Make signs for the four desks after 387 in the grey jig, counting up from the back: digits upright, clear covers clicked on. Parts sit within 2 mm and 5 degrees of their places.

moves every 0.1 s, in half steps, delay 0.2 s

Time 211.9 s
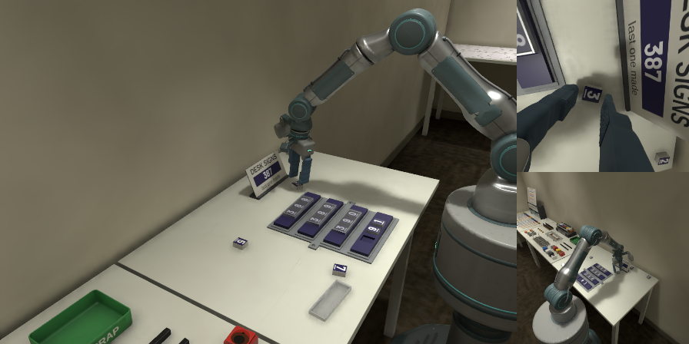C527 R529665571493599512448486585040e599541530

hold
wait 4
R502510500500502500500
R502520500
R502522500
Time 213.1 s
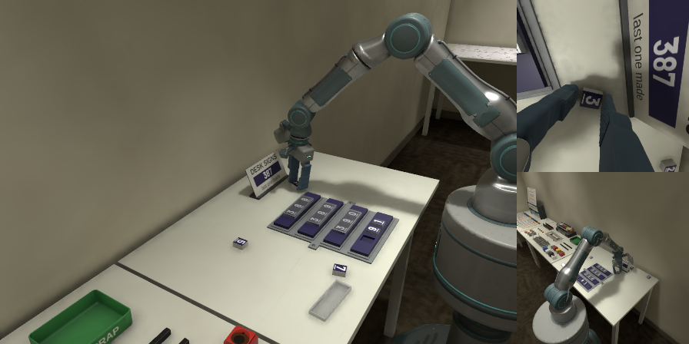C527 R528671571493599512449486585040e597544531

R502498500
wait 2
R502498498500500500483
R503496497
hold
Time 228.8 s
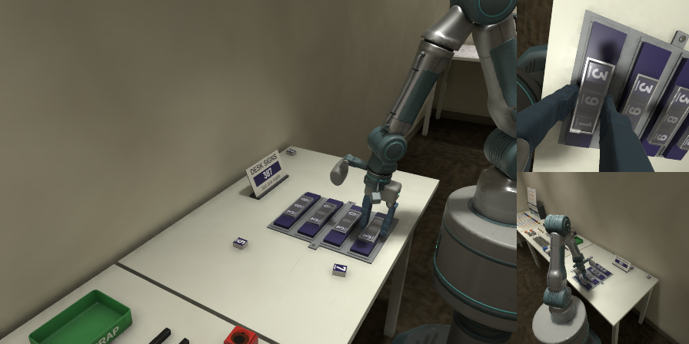C527 R573668496491599506416490553039e621518494

R502526500
R502528500500500502500
hold
R502526502
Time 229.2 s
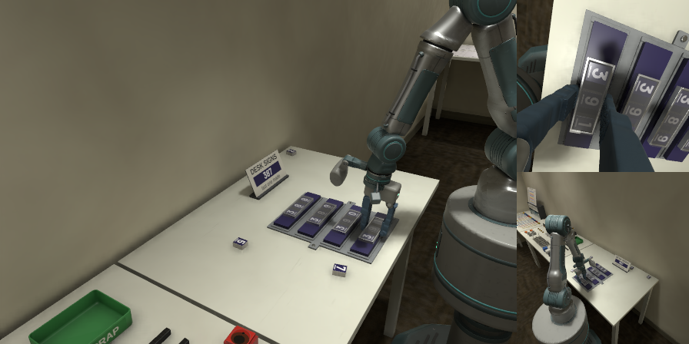C527 R573668496492600505416491553039e620519494

R502516502
R502508502
R502500500
R502494500
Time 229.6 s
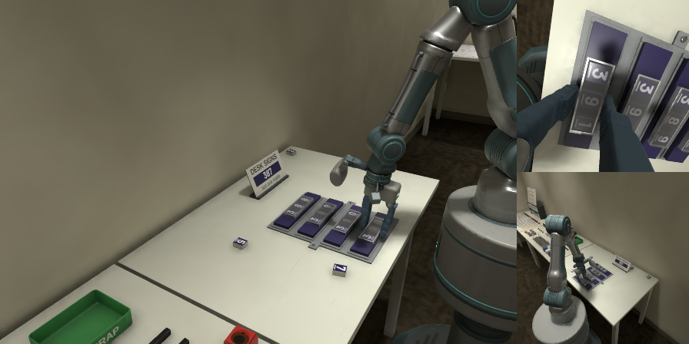C527 R573668496492600504416491553039e621519494

R502492500
R502492500
hold
hold
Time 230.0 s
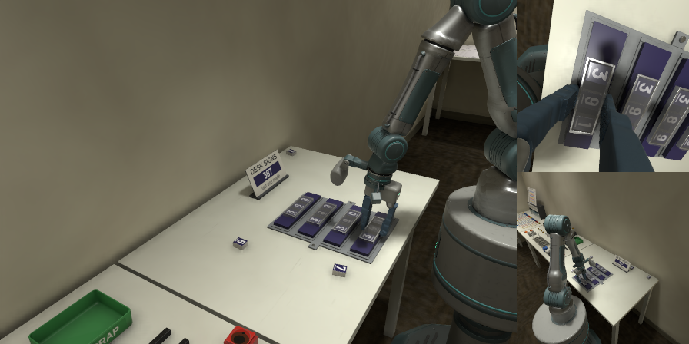C527 R573667496491599506416489553039e622518494

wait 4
R502498502500500500507
R502500502
hold
R502500500
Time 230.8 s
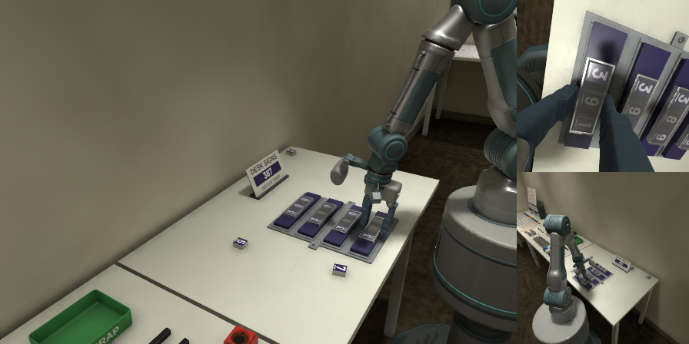C527 R573667496491599506416489553039e622518494

hold
hold
hold
R502498502500500500510
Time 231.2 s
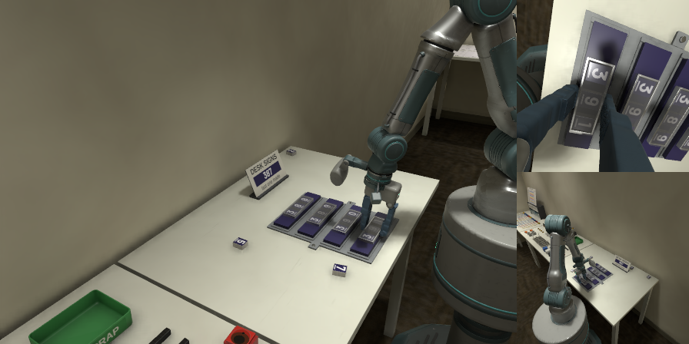C527 R573668496491599505416490553039e622518494

R502498502500500500506
hold
hold
hold
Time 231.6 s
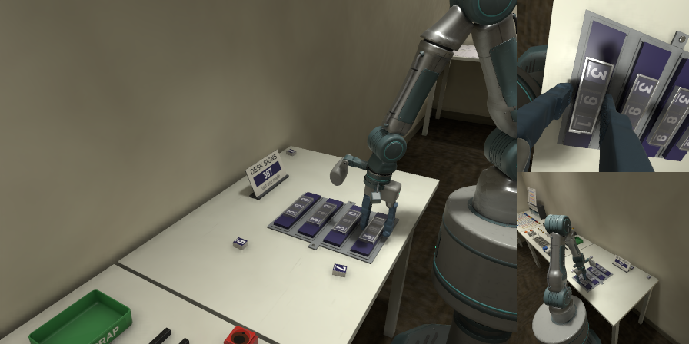C527 R573668496491599505416490553048e622518494

hold
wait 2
R500488500
R500474500
R502450502
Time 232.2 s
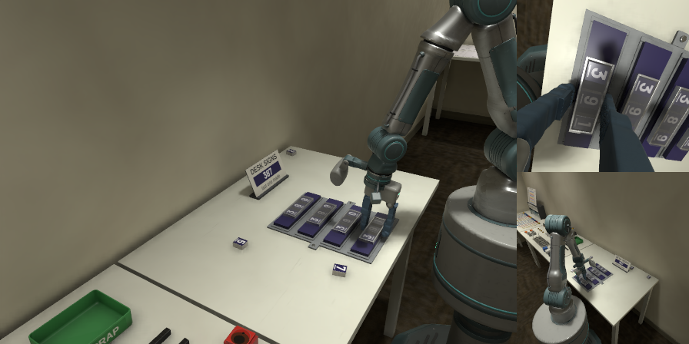C527 R573667496491599505416490553046e622518494

R502430502
R502404500
R502390500499500496500
R502398500497500495500
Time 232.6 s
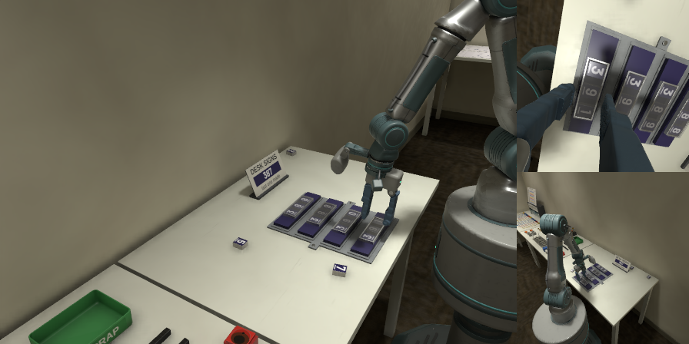C527 R573654496491599505416489553046e636513495

R502420500497500495500
R500448500496500493500
R500470500494500489500
R502488500494500489500
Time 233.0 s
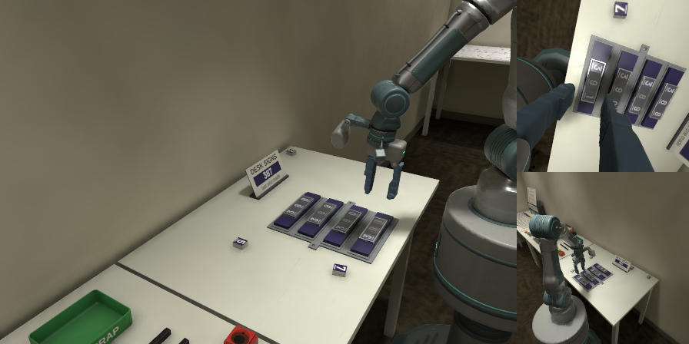C527 R573637496494600503415494553046e648510496

R502496500
R502498500500500498500
hold
hold
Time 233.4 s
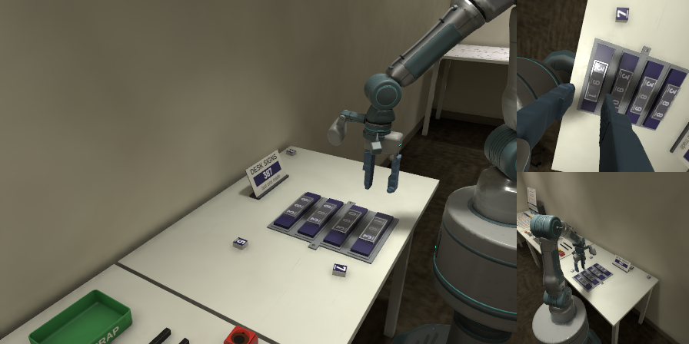C527 R573635496500600500415500553046e647510496

hold
hold
hold
hold
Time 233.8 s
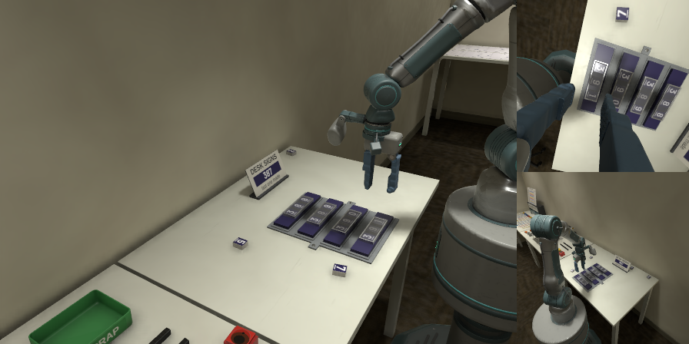C527 R573635496500600500415500553046e646510496

hold
hold
hold
hold
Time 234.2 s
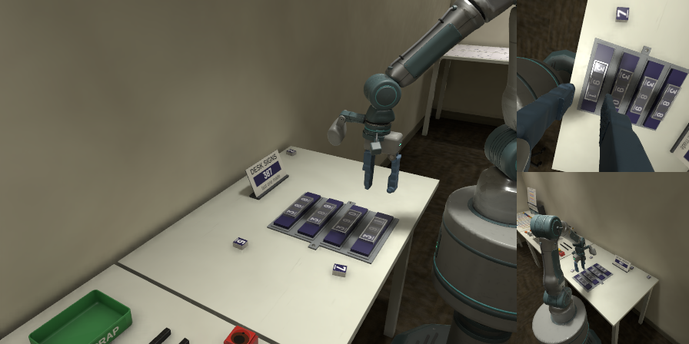C527 R573635496500600500415500553046e646510496

done
